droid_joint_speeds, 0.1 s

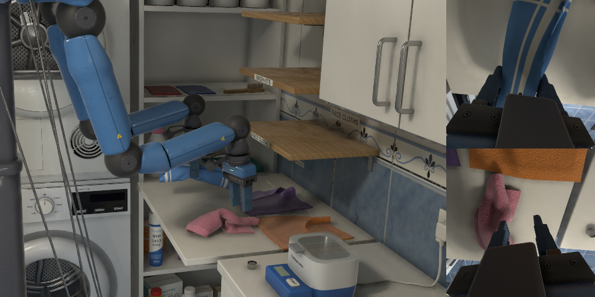R joints -3 10 98 0 -101 -12, 517 -192 97, 11 0 -99, 25 -97 2, 44. L joints -8 9 98 0 -108 2, 484 160 93, 0 1 -100, -11 -99 -1, 58. Torso joints 804. Base. Camera -122 -1687 677, 35 90 -25, 94 -35 3

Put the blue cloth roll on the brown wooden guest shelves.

[0.00, 0.00, 0.00, 0.00, 0.00, 0.00, 0.53, -0.03, 0.02, -0.02, 0.00, 0.00, -0.62, 0.41, 0.000, 0.000, 0.000, 0.00]
